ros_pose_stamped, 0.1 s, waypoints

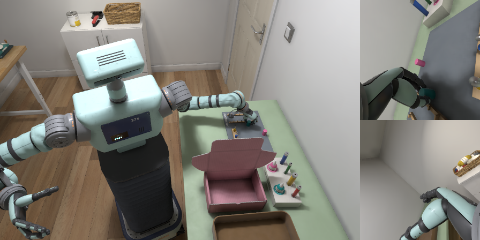R 413 -244 1268, 29 95 10, 96 -29 -2, 81, tips 13 -10 103, 18 89 104, 3 90 105. L 57 664 838, -20 21 -96, -72 -70 0, 17, tips 13 -22 105, 20 -52 106, 5 -51 106. Base. Camera 751 -40 1804, -65 26 -72, 39 92 -2
right_pose: {position: {x: 0.4127, y: -0.2439, z: 1.2685}, orientation: {x: -0.544, y: -0.393, z: -0.592, w: 0.447}}
right_gripper: {position: 0.0806}
right_thumb: {thumb_x: 0.0126, thumb_y: -0.0103, thumb_z: 0.1033}
right_index: {index_x: 0.0178, index_y: 0.0890, index_z: 0.1043}
right_middle: {middle_x: 0.0034, middle_y: 0.0896, middle_z: 0.1053}
left_pose: {position: {x: 0.0568, y: 0.6639, z: 0.8379}, orientation: {x: -0.911, y: 0.385, z: 0.135, w: 0.057}}
left_gripper: {position: 0.0165}
left_thumb: {thumb_x: 0.0131, thumb_y: -0.0224, thumb_z: 0.1055}
left_index: {index_x: 0.0200, index_y: -0.0516, index_z: 0.1057}
left_middle: {middle_x: 0.0053, middle_y: -0.0514, middle_z: 0.1063}
base: {forward: 0.0000, left: 0.0000, turn_left: 0.000}

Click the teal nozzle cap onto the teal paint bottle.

right_pose: {position: {x: 0.4129, y: -0.2435, z: 1.2684}, orientation: {x: -0.545, y: -0.394, z: -0.589, w: 0.448}}
left_pose: {position: {x: 0.0561, y: 0.6640, z: 0.8386}, orientation: {x: -0.911, y: 0.385, z: 0.135, w: 0.057}}
left_gripper: {position: 0.0022}
left_thumb: {thumb_x: 0.0131, thumb_y: -0.0283, thumb_z: 0.1032}
left_index: {index_x: 0.0197, index_y: -0.0495, index_z: 0.1053}
left_middle: {middle_x: 0.0053, middle_y: -0.0497, middle_z: 0.1051}
